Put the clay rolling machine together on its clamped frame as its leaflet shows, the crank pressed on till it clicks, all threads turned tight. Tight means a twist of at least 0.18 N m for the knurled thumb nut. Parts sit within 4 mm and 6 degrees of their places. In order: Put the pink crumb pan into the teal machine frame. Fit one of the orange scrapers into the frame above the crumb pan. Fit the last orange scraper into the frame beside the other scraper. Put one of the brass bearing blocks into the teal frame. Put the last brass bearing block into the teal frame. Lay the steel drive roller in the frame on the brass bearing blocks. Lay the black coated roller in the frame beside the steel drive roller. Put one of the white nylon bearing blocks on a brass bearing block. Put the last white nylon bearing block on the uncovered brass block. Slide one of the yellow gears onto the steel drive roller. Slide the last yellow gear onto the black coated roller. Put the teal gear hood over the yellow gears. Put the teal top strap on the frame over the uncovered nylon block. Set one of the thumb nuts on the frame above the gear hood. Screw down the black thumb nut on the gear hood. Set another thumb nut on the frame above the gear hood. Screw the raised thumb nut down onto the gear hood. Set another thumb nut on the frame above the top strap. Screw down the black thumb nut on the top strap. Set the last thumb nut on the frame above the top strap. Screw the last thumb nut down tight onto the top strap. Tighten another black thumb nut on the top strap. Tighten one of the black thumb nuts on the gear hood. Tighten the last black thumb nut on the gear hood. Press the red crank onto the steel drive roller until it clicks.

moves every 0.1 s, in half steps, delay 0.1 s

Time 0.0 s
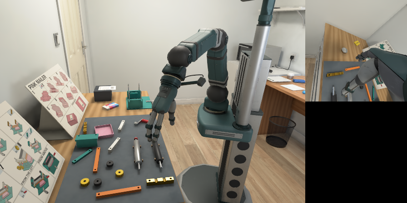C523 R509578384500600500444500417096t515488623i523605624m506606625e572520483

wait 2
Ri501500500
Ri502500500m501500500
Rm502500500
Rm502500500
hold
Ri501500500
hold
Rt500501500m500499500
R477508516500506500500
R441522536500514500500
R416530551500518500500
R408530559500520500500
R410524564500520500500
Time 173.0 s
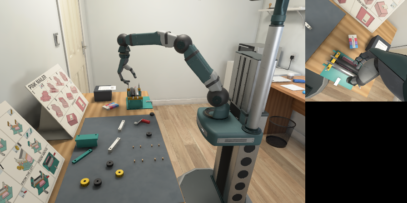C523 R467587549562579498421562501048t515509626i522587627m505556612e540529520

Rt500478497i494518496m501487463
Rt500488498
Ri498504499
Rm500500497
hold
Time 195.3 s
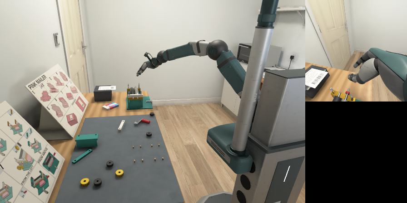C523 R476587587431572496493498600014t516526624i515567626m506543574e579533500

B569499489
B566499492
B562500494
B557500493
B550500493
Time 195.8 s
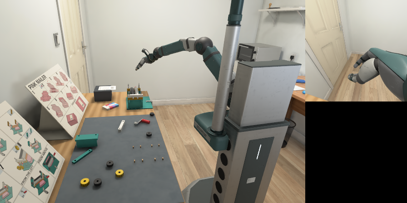C523 R471587626431572499496498600014t516526624i515567626m506543574e571533536

B542500493
B534500495
B526500496
B516500497
R501498498 B507500500
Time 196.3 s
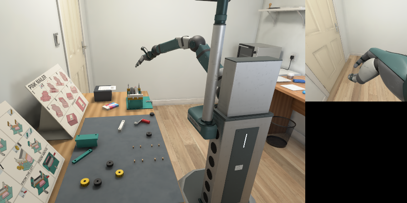C523 R469587650431572500498498600014t516526624i515567626m506543574e567533558

B506500508
B512500523
R497502501 B522501540
B530501554
B536502564
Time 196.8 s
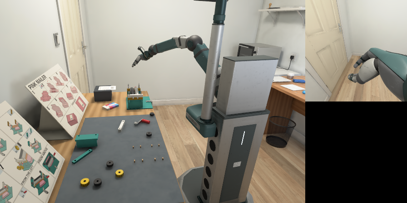C523 R459587648431572496492498600014t516526624i515567626m506543574e563533562

R500502500 B539502570
B540503572
B539502568
B536502562
B530501552
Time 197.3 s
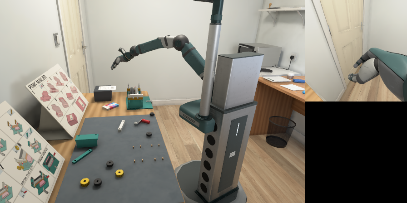C523 R421587624434572479468498595014t516526624i515567626m506543574e542533567

B522501540
R502498501 B513501523
hold
R503498504
hold
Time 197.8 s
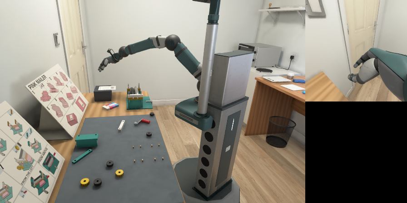C523 R404587610437572471456498590014t516526624i515567626m506543574e532533568

hold
hold
hold
R503500455501492498500t500498500i500502500
R504498411502486496500
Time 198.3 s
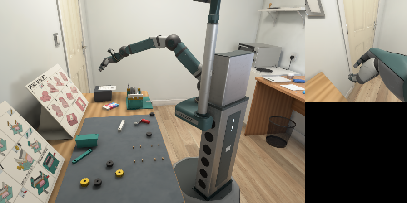C523 R405587610437572471456498590014t516526624i515567626m506543574e532533568

R505496390504482497500
R505498390504480497500
R505500390504480495500
R506498388503480495500
R510498388502480496500
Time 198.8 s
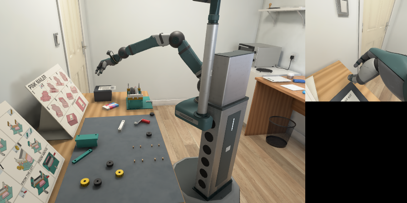C523 R407587581446575463441497581017t515524624i515569626m506543574e537528559

R517498389504480497500
R525498390504480497500
R528500392504480497500
R532498394504480497500
R535498393504480495500
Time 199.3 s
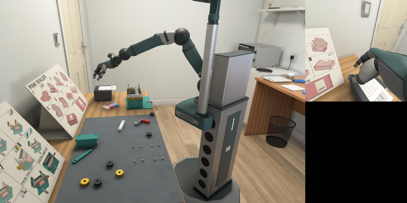C523 R414587550455578456427496568017t515524624i515569626m506543574e544522550

R539500393504480495500
R543500394504480495500
R549498399504480497500
R555498402504480497500
R558500404504478497500
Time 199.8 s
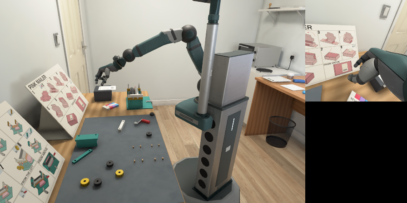C523 R425587527465581452416496554017t515524624i515569626m506543574e550518544

R560502404504478497500
R563512408504478497500
R565524413505478498500
R566538420505478498500
R569548428504480497500
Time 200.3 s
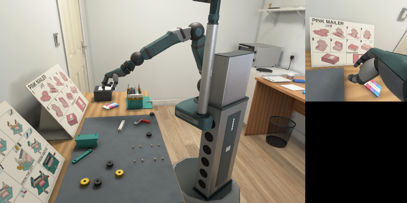C523 R443592502477584450406495535017t515524624i515569626m506543574e561514540

R569556433504482497500
R570560436504480497500
R570560436504480497500
R566556440503482499500
R544538459503488499500
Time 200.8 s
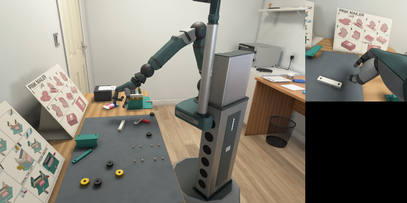C523 R460606487487586451402496519017t515524624i515569626m506543574e563514538

R521518479501494498500
hold
hold
R501500498
hold
hold
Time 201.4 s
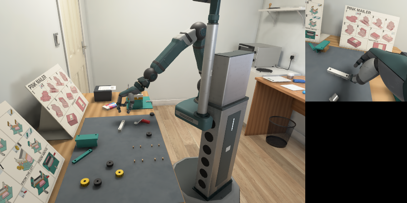C523 R464610483489586450401496515017t515524624i515569626m506543574e563514536

hold
R497520483500496500500
R495540469502494501500
R496546471500494500500
R499538484
R500532496
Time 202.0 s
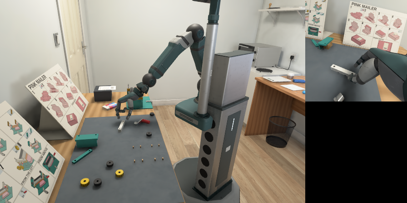C523 R463618478491586450401496512017t515524624i515569626m506543574e556517532

R501530498
R500518500
hold
hold
Rt500506500i500494500
hold
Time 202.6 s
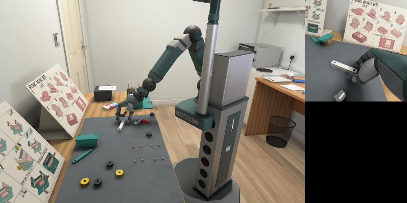C523 R463622477491586450401496512017t515524624i515569626m506543574e554518531

Ri500494500
Rt499505500i500493500
Ri500494500
Rt500504500i501493500
Rt500505500i501493500
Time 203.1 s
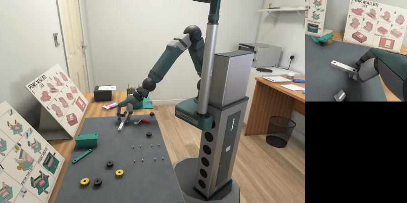C523 R463622477491586450401496512004t515532625i516560626m506543574e554518531

Rt501504499i501494498
Rt501514495i502485494m500500497
Rt502523491i504477489
Rt503527489i505476488m500500497
Rt503527489i505475488m500500497
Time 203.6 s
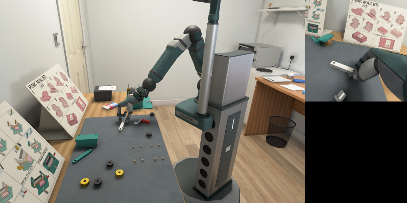C523 R463622477491586450401496512001t515533624i517556626m506543572e554518531

Rm500500497
Rm500500497
Rm500500497
R500496500
R500474500m500500497
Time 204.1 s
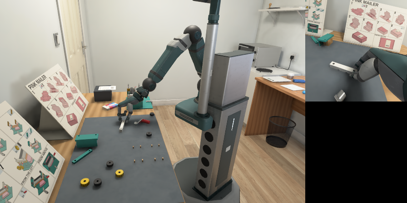C523 R463622477491586450401496512001t514534624i516556625m506544568e554518531

R500448500
R502434501t505526489m500500497
R502432501
R500424500
R500412500m500501498
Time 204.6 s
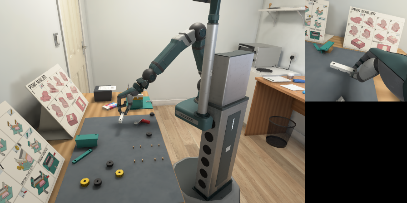C523 R463608477491586450401496512001t515534624i516556625m506544565e561515534

R502406501
R501408498
R501438498
R500472500
R500492500
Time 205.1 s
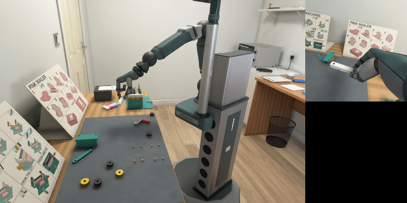C523 R464587477491586450401496512002t515534624i516556625m506545563e571512539

hold
hold
hold
B498500497
B494500486
B487500473
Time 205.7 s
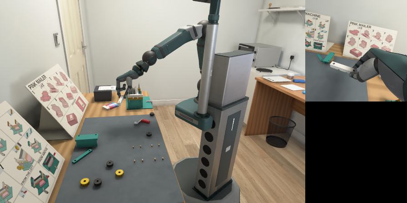C523 R463587478491586450401496512002t515534624i516556625m506545563e571512539

R500498500 B480501460
R500498500 B474501451
B470501445
R499500502 B467501439
B466501433
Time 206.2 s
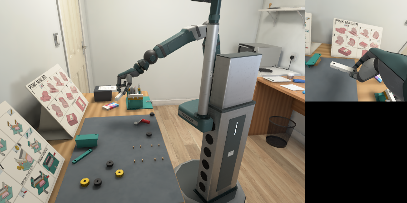C523 R461587493482586453405496530002t515534624i516556625m506545563e579512534

B466501432
R501500503500500500500 B468501434
B471501440
R499500502 B475501448
B481500460
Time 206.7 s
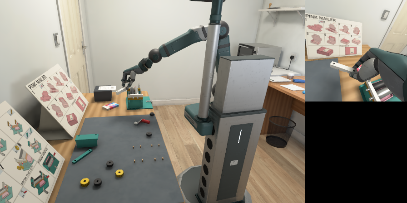C523 R464587513470586459415496553002t515534624i516556625m506545563e588512523

R501500498 B488500474
R500500500 B494500486
R500500500 B495500493
B488500494
B477500491
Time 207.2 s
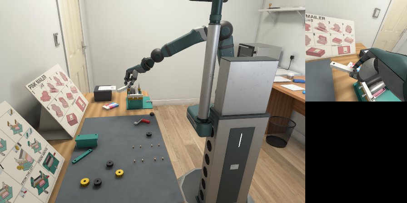C523 R466587518467586462420496560002t515534624i516556625m506545563e590512516

B466500489
B456500488
B448500485
B441500482
B436501479
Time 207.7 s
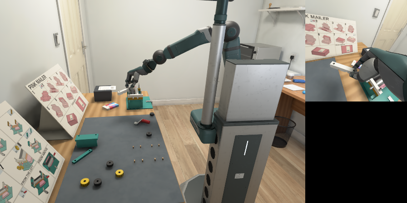C523 R469587506465586463423496564002t515534624i516556625m506545563e593512499

B433501476
B432501477
B432501477
B434501477
B438501478
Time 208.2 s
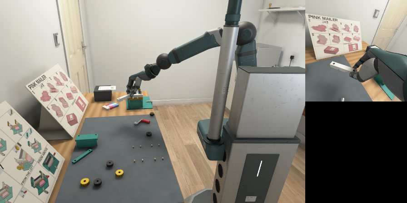C523 R473587482462586466428496570002t515534624i516556625m506545563e596512465

B444501481
B451501483
R500500500 B459500486
B469500490
B480500493
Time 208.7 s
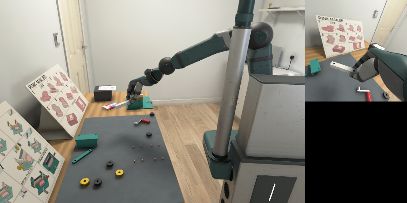C523 R475587462460586469433496574002t515534624i516556625m506545563e596512438

B491500496
hold
hold
hold
hold
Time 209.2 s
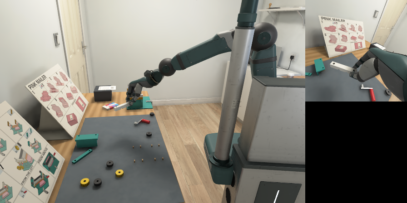C523 R475587459460586469434496575002t515534624i516556625m506545563e596512433

R485500542500508500500 B500500500
R473500582498514499500
R466502601498518499500
R470500603500518500500
R475498605500516500500
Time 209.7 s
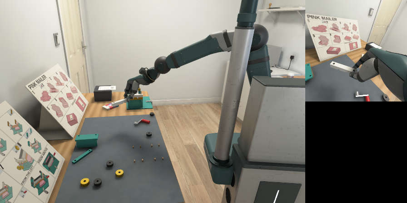C523 R469587475458586472442497581002t515534624i516556625m506545563e587515439

R479500607500516500500
R483500607500516500500
R489500608499518502500
R496500608499518502500
R499498610500516500500
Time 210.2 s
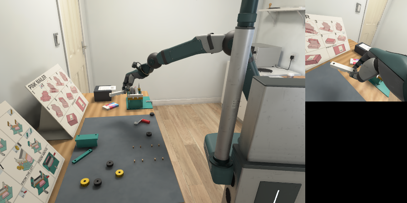C523 R464587500455586477453498588002t515534624i516556625m506545563e578520447

R504498610500516500500
R509500608500516500500
R514500606500516500500
R519500606499516502500
R523500606499516502500t506526490
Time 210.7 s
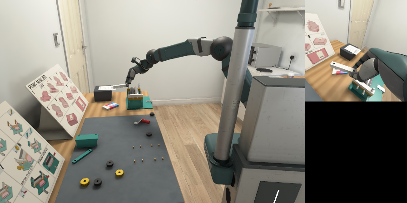C523 R465587528452586483467500594002t515534624i516556625m506545563e572527458

R528498606500516500500
R535498605500516500500
R538500602499516502500
R542500599499516502500
R542504595500514500500t503527489i505476489
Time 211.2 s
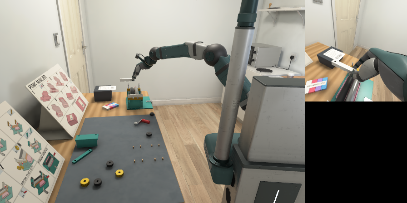C523 R472587555450586490481501598002t517534624i516556625m506545563e569536471

R531522572500510500500
R519540544500506500500
R510536520
R506520507t502526489
hold
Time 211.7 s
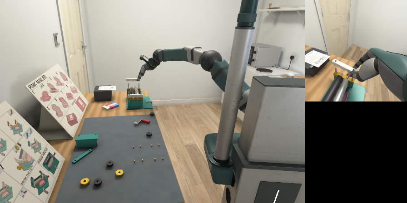C523 R478593571450586493489501599002t518534624i516557626m506545563e568543479

R501502498
hold
hold
R500500500
Rt501526489i505475488
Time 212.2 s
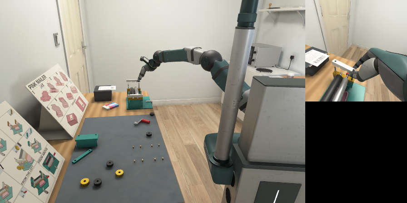C523 R479594571450586494489501599002t517534624i516557626m506545563e569543479

hold
hold
hold
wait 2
R501500498504492495500
R501500498510486489500
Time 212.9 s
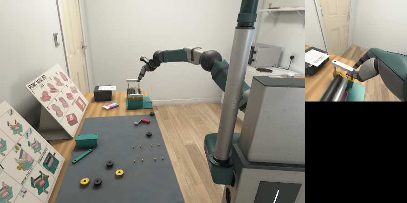C523 R479594571450586494489501599002t516534624i516557626m506545563e569543479

R500504500507488490500
R500510500
R500512500
R501510498
R500506500
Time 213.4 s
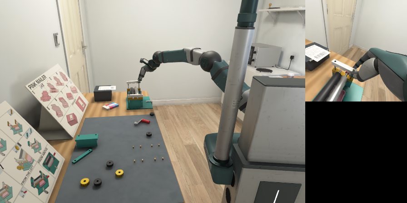C523 R479596571455589494482498598002t516534624i516557626m506545563e568544480

hold
hold
hold
R501512498t501526489
R501524498
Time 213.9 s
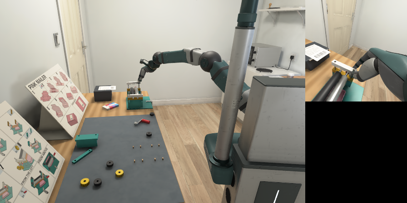C523 R479597571455589494482497598002t516534624i516557626m506545563e568544480

R500528500
R500526500
R500522500
R500518500
hold
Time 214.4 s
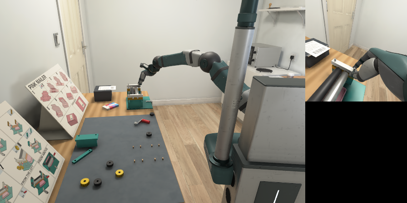C523 R479604571455589494482498598002t516534624i516557626m506545563e567545480

hold
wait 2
Rt500520493i503480492
Rt500507498i501493498
Rt500499500i500501500
Rt500497500i500503500
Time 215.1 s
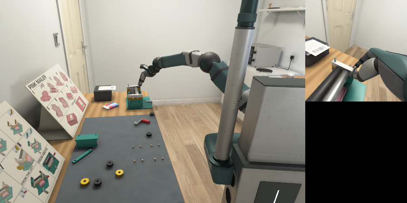C523 R479605571455589494482498598003t516533624i516558626m506545563e567545480

Rt500495500i499505500
Rt500491500i499510499m500498503
Rt500493500m500497505
Rt500497500i500505500m500500506
Ri500501500m500500504
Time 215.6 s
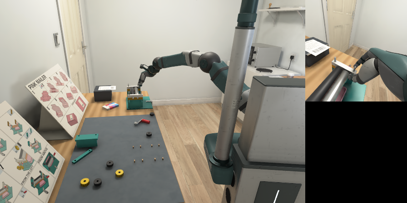C523 R479605571455589494482498598015t516525625i515567625m506543566e567545480

Rm500500503
R500496500m500500502
R500478500m500500502
R503454499t499501500m500500502
R503426499m500500502
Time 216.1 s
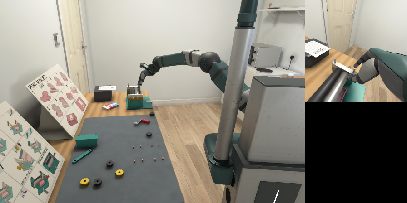C523 R479602571455589494482498598015t516526625i515568625m506543570e567545480

R500414500m500500502
R500438500m500500502
R500472500
R500490500m500501502
hold
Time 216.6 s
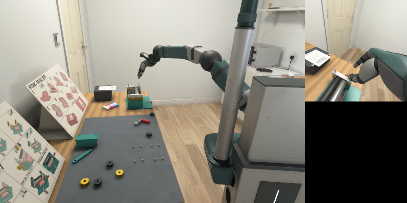C523 R479587571455589494482498598014t515526624i515568625m507543573e568543479

hold
hold
B496500505
B484500518
R497498496 B471499534
R497496492 B465499541
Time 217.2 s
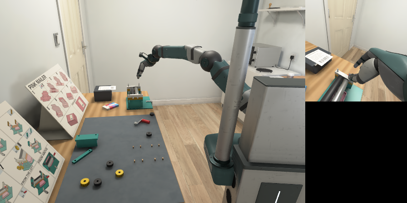C523 R474587563455589492479498598014t515526624i515568625m507544574e565543471

B472499532
B487500514
R503502508
hold
hold
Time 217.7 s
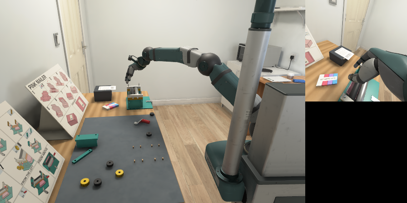C523 R462587543456589489472498596014t515526624i515568625m507544574e561543461

hold
hold
hold
hold
R482500458499496502500t500493500i500507500
